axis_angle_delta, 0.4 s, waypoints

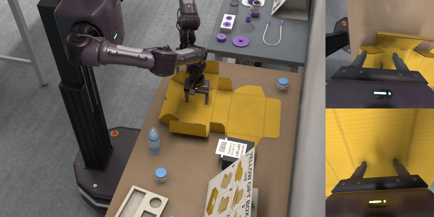R 453 30 15, 0 0 -100, -100 -1 0, 79. L 390 132 98, -2 0 -100, 100 1 -2, 78. Base. Camera 661 -1289 1456, -18 64 -74, 98 21 -6

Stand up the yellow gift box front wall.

right position: -0.3 -0.1 -1.1; rotation: -0.09 0.33 0.94 0.4; gripper: 8.0
left position: 5.3 0.1 -1.8; rotation: 0.00 -0.99 0.16 1.3; gripper: 7.6
base: 0.0 0.0 0.0
